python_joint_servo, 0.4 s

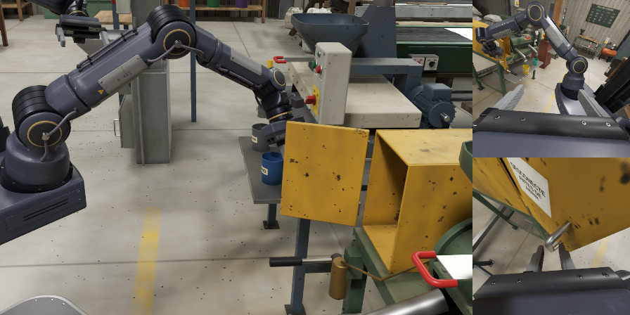R joints 24 47 -1 64 121 -64 105, 523 -578 887, -12 -56 -82, -98 22 0, 29. L joints 8 22 14 100 42 89 71, 356 45 1124, -43 -85 -31, -90 40 15, 110. Torso joints 493. Camera -458 -1179 1427, 70 58 -42, 64 -77 2
right.servo_j([0.423, 0.828, -0.022, 1.124, 2.112, -1.120, 1.830])
right.gripper.move(0.029)
left.servo_j([0.133, 0.379, 0.238, 1.743, 0.733, 1.550, 1.248])
left.gripper.move(0.110)
torso.move(0.493)

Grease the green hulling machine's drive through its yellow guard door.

right.servo_j([0.444, 0.841, -0.019, 1.092, 2.114, -1.115, 1.795])
right.gripper.move(0.000)
left.servo_j([0.133, 0.383, 0.238, 1.739, 0.733, 1.551, 1.249])
